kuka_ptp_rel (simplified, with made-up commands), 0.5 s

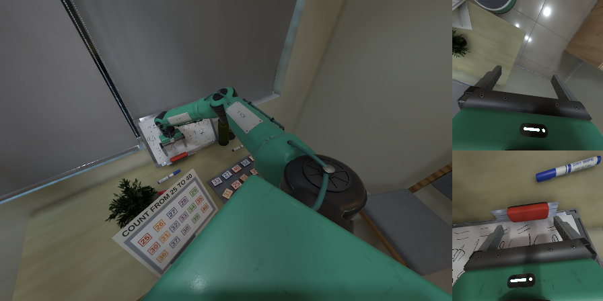R joints 85 32 -116 54 -78 66 -146, 742 -361 849, -1 -5 -100, 23 97 -5, 110. L joints 154 65 -134 93 114 -105 21, 504 497 1304, 0 0 -100, 0 100 0, 110. Torso joints 690. Base. Head -50 45. Camera 107 -62 1484, 45 -54 -71, -77 -64 0

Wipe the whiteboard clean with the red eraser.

R: PTP_REL {A1 -3.14, A2 -3.79, A3 -1.17, A4 -4.82, A5 -1.99, A6 -0.50, A7 -1.33}
R: GRIP(110.0)
L: PTP_REL {A1 0.08, A2 0.06, A3 0.01, A4 0.09, A5 -0.01, A6 -0.04, A7 0.06}
